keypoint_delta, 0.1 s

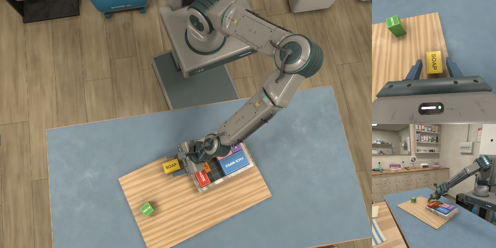R -54 1054 61, -66 72 -24, -34 0 94, 59. Base. Camera 1105, -1 98 20, 100 1 0

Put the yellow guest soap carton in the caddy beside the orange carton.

R499505499 B500500500
